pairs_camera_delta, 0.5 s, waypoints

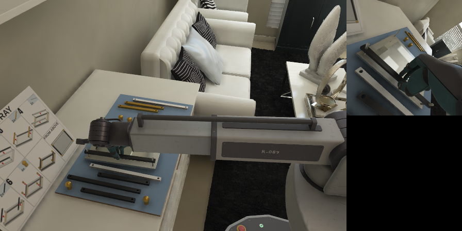R -204 144 1059, 7 79 60, 12 -61 78, 11, tips 15 34 122, 24 60 122, 6 59 123, -8 29 69, -17 31 61. Base. Camera 839, 2 -78 -63

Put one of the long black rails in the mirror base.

position x=+0 y=+18 z=+15 grip=-11 thumb thumb_x=+0 thumb_y=+6 thumb_z=-2 index index_x=+0 index_y=-3 index_z=-1 middle middle_x=+0 middle_y=-4 middle_z=-2 ring ring_x=+0 ring_y=+0 ring_z=-2 little little_x=+1 little_y=+0 little_z=+2 | base forward=+0 left=+0 turn_left=+0.0
